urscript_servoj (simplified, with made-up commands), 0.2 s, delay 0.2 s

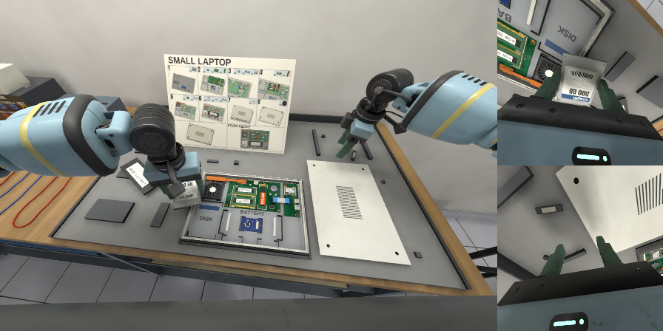R joints 115 46 -88 77 -89 83 -35, 611 -314 75, 5 11 -99, -92 40 -1, 60. L joints 119 41 -94 115 87 -86 -94, 453 163 71, 1 0 -100, -20 98 0, 69. Torso joints 377. Base. Head -1 50. Camera 202 -1 474, 64 -1 -77, -2 -100 0
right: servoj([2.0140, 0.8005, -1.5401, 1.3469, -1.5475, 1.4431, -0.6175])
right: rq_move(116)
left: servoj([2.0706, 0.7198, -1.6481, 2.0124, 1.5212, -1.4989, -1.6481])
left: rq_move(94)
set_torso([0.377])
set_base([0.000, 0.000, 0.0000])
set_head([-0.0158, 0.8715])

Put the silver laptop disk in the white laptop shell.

right: servoj([1.9871, 0.8281, -1.5197, 1.1458, -1.5167, 1.4236, -0.7854])
left: servoj([2.0516, 0.6089, -1.6677, 2.1461, 1.4905, -1.4934, -1.7102])
left: rq_move(110)
set_torso([0.376])
set_base([0.000, 0.000, -0.0001])
set_head([-0.0169, 0.8719])
